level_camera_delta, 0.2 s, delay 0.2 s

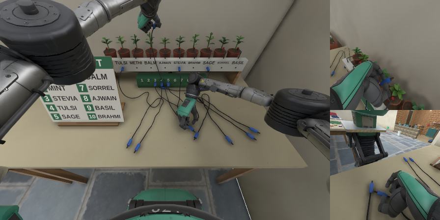R 123 473 291, 28 88 -38, -80 0 -60, 14, tips 17 27 106, 17 68 108, 7 44 74, -10 40 66, -21 40 59. L -48 168 670, 42 70 57, 85 -9 -52, 1, tips 18 -35 107, 19 -56 109, 7 -45 62, -10 -44 56, -22 -42 51. Base. Head 0 43. Camera 492, 0 77 64, 100 0 0

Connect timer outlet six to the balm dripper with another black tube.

R503520496500500500501t500499500i501500499m500500500r500500500l500500500 L499500500500500500499t501478486i505522482m500500500r500500500l500500500 B500500500
